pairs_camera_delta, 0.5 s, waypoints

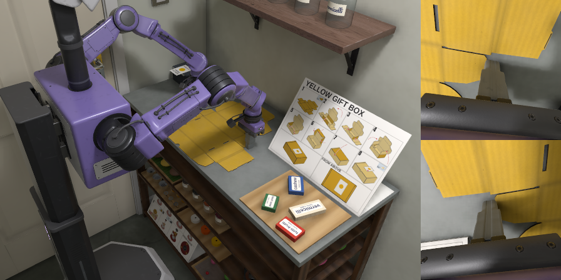R 151 19 1536, 0 79 62, -60 -50 63, 0. L -53 -153 1751, -1 78 62, -59 -50 63, 0. Base. Camera 980, 1 -78 -62

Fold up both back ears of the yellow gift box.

R: position x=-7 y=-24 z=-7 rotation rx=+0.2 ry=+0.0 rz=+0.1 | L: position x=+7 y=-14 z=-20 rotation rx=-0.1 ry=+0.0 rz=-0.1 | base forward=+0 left=+0 turn_left=+0.0
